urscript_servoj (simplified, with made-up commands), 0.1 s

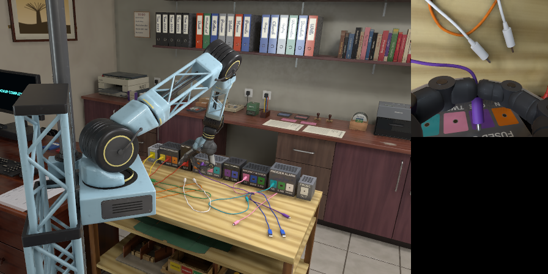R joints -19 59 36 92 -28 39 -73, 538 545 871, -17 17 -97, -69 69 24, 0, tips 0 -14 158, 30 96 176, 0 6 160, -30 95 176. Torso joints 584. Base. Camera -9 -986 1565, 33 89 -31, 94 -34 4
servoj([-0.3366, 1.0349, 0.6290, 1.6103, -0.4803, 0.6750, -1.2704])
rq_move(255)
set_thumb([0.000, -0.014, 0.158])
set_index([0.030, 0.096, 0.176])
set_middle([0.000, 0.006, 0.160])
set_ring([-0.030, 0.095, 0.176])
set_torso([0.584])
set_base([0.000, 0.000, 0.0000])

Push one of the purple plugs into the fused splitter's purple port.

servoj([-0.3593, 1.0716, 0.6215, 1.5779, -0.4877, 0.6640, -1.2708])
set_thumb([0.000, -0.010, 0.155])
set_middle([0.000, -0.001, 0.156])
set_ring([-0.030, 0.096, 0.176])
set_base([0.000, 0.000, 0.0002])
